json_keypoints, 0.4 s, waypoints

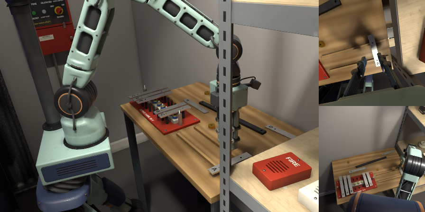R 447 -185 96, -1 0 -100, 21 -98 0, 41. Base. Camera 109 -840 577, 19 88 -44, 96 -25 -10
{"arm": {"points": [447.6, -184.8, 215.9, 440.1, -154.8, 96.0, 453.2, -214.7, 95.8]}, "base": [0.0, 0.0, 0.000]}

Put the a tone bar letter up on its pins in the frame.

{"arm": {"points": [449.8, -197.8, 183.9, 442.9, -167.9, 63.9, 455.9, -227.8, 63.9]}, "base": [-0.4, 0.3, 0.000]}
